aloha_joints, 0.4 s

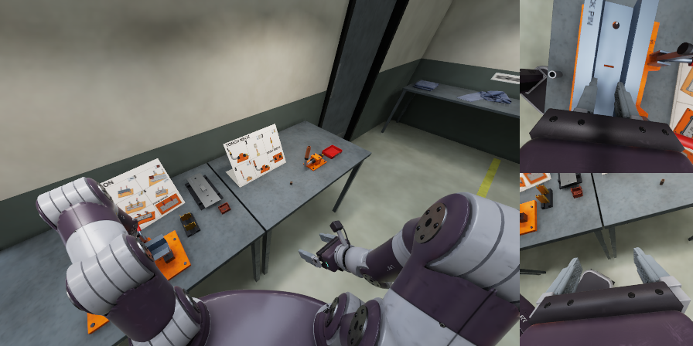R joints 35 -15 40 146 98 41 14, 294 -174 1111, 55 41 -73, 59 -81 -1, 94. L joints 49 31 33 95 127 -28 131, 249 529 978, -25 28 -93, 77 64 -1, 33. Torso joints 830. Base. Camera 24 5 1711, 73 2 -69, 3 -100 0
[0.847, 0.541, 0.576, 1.665, 2.210, -0.484, 2.281, 0.36, 0.611, -0.263, 0.700, 2.540, 1.712, 0.712, 0.250, 1.00, 0.830, 0.000, 0.000, 0.000]

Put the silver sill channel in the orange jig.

[0.844, 0.624, 0.654, 1.568, 2.103, -0.450, 2.402, 0.49, 0.613, -0.263, 0.702, 2.539, 1.712, 0.713, 0.248, 1.00, 0.830, 0.000, 0.000, 0.000]
